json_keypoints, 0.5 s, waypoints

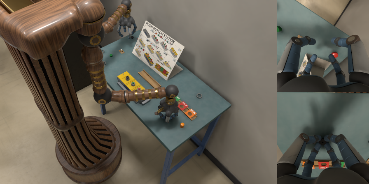R 393 -529 26, 0 0 -100, 76 65 0, 22, tips 0 -21 179, 20 0 180, 0 20 179, -21 0 180. L 727 259 100, -2 -1 -100, 35 94 -2, 77, tips 0 51 179, 46 0 179, 0 -45 179, -45 0 179. Base. Camera -389 -1063 1458, 43 45 -78, 73 -68 1
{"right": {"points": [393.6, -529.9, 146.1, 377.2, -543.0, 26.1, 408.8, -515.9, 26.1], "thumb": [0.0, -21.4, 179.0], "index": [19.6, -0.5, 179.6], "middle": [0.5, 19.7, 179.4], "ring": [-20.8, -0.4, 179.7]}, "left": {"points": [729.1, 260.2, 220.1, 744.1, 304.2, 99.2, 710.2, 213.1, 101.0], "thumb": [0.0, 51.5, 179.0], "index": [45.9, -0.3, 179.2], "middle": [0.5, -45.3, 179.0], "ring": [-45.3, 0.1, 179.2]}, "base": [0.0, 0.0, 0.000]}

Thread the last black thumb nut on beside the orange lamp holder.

{"right": {"points": [392.8, -490.3, 203.3, 388.4, -501.2, 83.3, 396.6, -478.9, 83.3], "thumb": [0.0, -8.8, 172.9], "index": [2.3, 0.5, 169.1], "middle": [-0.5, 0.2, 169.2], "ring": [-3.6, -0.3, 169.2]}, "left": {"points": [801.0, 278.3, 209.0, 809.2, 309.2, 89.0, 793.1, 247.5, 89.0], "thumb": [0.0, 32.5, 179.0], "index": [28.9, -0.3, 178.3], "middle": [0.5, -29.8, 178.2], "ring": [-28.9, 0.1, 178.4]}, "base": [0.0, -0.1, 0.000]}
